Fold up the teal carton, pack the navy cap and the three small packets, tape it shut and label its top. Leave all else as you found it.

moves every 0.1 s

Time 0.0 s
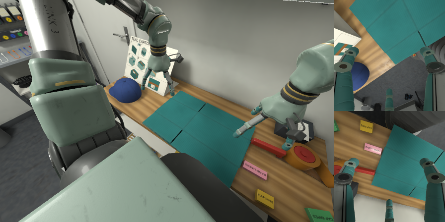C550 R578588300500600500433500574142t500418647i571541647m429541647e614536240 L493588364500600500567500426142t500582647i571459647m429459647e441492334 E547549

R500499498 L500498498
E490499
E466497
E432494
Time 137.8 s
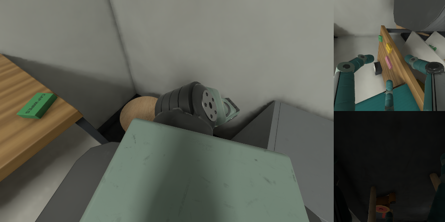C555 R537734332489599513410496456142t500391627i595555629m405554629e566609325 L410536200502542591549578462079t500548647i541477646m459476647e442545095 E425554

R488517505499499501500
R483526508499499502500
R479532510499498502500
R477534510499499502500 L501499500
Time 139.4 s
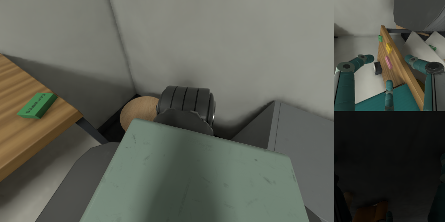C555 R513758339486598511411492454142t500391627i595555629m406554630e528631321 L410536200502542591549578462079t500548647i541477646m459476647e442545095 E425554

R494501503
hold
hold
R500499500
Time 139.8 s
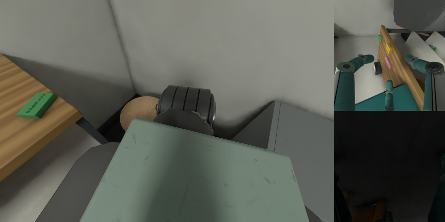C555 R511759340486598511412492454142t500391627i595555629m406554630e526632321 L410536200502542591549578462079t500548647i541477646m459476647e442545095 E425554

hold
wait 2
R498500501
R497501502
R495501502
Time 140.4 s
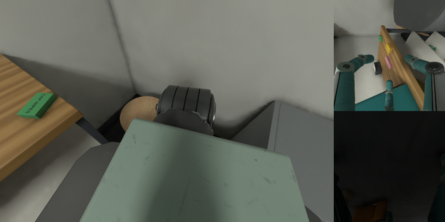C555 R511759340486598511412492454142t500391627i595555629m406554630e525632321 L410536200502542591549578462079t500548647i541477646m459476647e442545095 E425554

R495501502500501500500
R494501502
R494501503
R494501503
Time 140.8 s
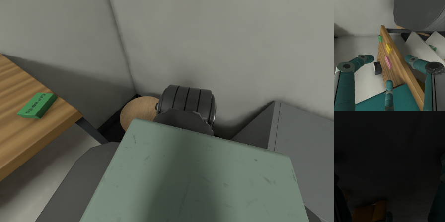C555 R509759341486598511411492454142t500391627i595555629m406554630e522633320 L410536200502542591549578462079t500548647i541477646m459476647e442545095 E425554

R495500504
R494500505
R495499505
R495500505
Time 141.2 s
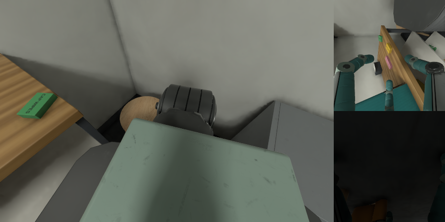C555 R508760342486598511411492454142t500391627i595555629m406554630e519633320 L410536200502542591549578462079t500548647i541477646m459476647e442545095 E425554

R494499504
R494500504
R495499504
hold
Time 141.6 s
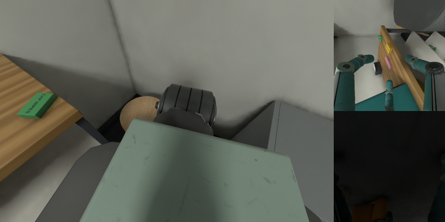C555 R506760343486598511411492454142t500391627i595555629m406554630e516634319 L410536200502542591549578462079t500548647i541477646m459476647e442545095 E425554

hold
hold
hold
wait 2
R500500501
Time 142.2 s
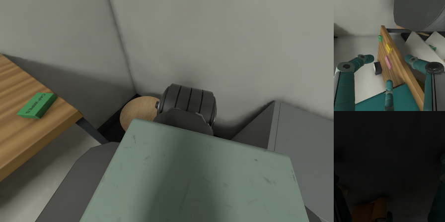C555 R505759344486598511411492454142t500391627i595555629m406554630e516634319 L410536200502542591549578462079t500548647i541477646m459476647e442545095 E425554

R499500501
hold
hold
hold
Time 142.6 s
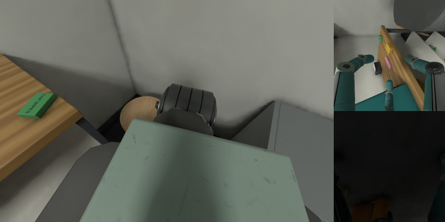C555 R505760344486598511411492454142t500391627i595555629m406554630e515634318 L410536200502542591549578462079t500548647i541477646m459476647e442545095 E425554

hold
R500499499500501501500
R502500499499506501500
R504500499499511501500
R506500498499511501500
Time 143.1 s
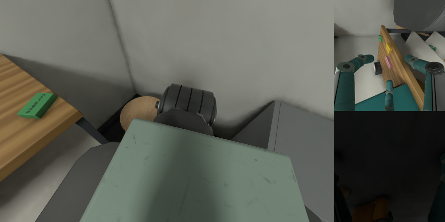C555 R505760344486598511409491459142t500391627i595555629m406555630e515635317 L410536200502542591549578462079t500548647i541477646m459476647e442545095 E425554

R507499498m498501499
R508499498500505500500
R507499497500503500500
R507499498500503500500m500499500
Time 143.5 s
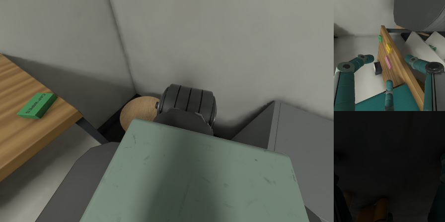C555 R507760343486598512407491465142t500391627i595555629m403556628e517634318 L410536200502542591549578462079t500548647i541477646m459476647e442545095 E425554

R507499498500503501500
R508499498500503500500m500499500
R508499497500503500500m500499500
R507499497500503500500
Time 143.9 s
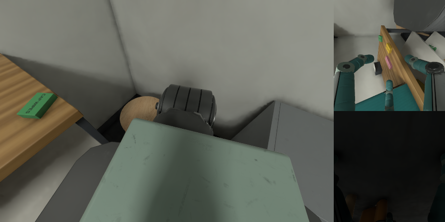C555 R510760342486598513406491468142t500391627i595555629m404556628e520634318 L410536200502542591549578462079t500548647i541477646m459476647e442545095 E425554

R507499497
R507499497500503500500m500499500
R507499497
R507499497500503500500m499500499
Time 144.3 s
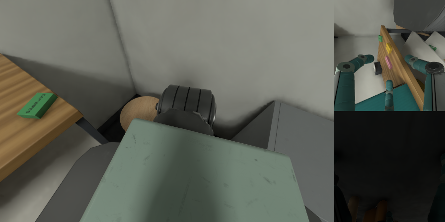C555 R512760341487598513405491471142t500391627i595555629m406554630e522634318 L410536200502542591549578462079t500548647i541477646m459476647e442545095 E425554

R507499497
R506499497500503501500
R507499497500503501500m497501498
R508499496500503500500
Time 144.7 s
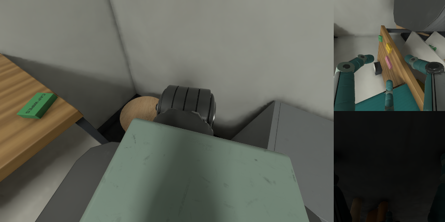C555 R514760341487598513404491473142t500391627i595555629m406554630e525633318 L410536200502542591549578462079t500548647i541477646m459476647e442545095 E425554

R507499497500503500500m498501498
R507499497
R507499497500503500500
R507500496m500500499
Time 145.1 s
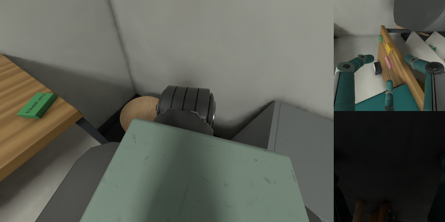C555 R516760339488598514403491476142t500391627i595555629m404555629e527633317 L410536200502542591549578462079t500548647i541477646m459476647e442545095 E425554

R507499497499503500500m500501500
R507499497499503500500m499501499
R507499498
R505500498500502501500
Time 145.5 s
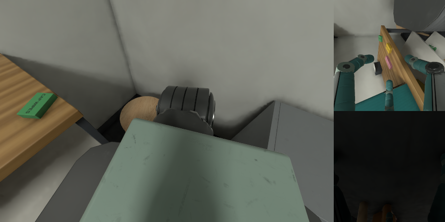C555 R518760339488598513403491479142t500391627i595555629m404555629e529633317 L410536200502542591549578462079t500548647i541477646m459476647e442545095 E425554

hold
hold
R500499500
hold
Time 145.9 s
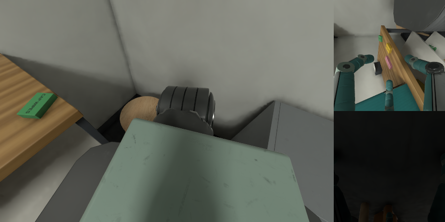C555 R519760338487598514402490480142t500391627i595555629m404555628e529633316 L410536200502542591549578462079t500548647i541477646m459476647e442545095 E425554

hold
hold
R498499499
R496499498
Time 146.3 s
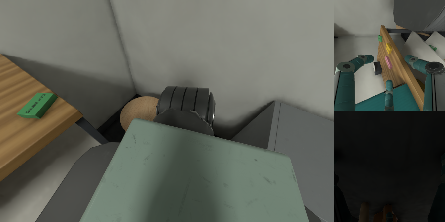C555 R519760338487598514402490480142t500391627i595555629m404555628e529633316 L410536200502542591549578462079t500548647i541477646m459476647e442545095 E425554

R492499495500500499500
R489499494
R487499494
R486499497
